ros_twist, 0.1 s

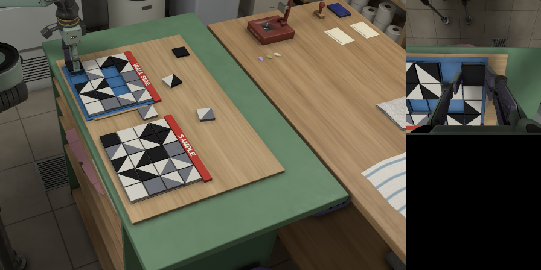R 474 211 55, 0 0 -100, 0 100 0, 47. Base. Camera 179 -1139 1081, 37 61 -70, 89 -45 8

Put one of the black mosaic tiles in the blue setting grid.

twist: {linear: {x: -0.001, y: 0.000, z: -0.021}, angular: {x: 0.00, y: 0.00, z: 0.00}}
gripper: {position: 0.042}
cmd_vel: {linear: {x: 0.000, y: 0.000}, angular: {z: 0.00}}
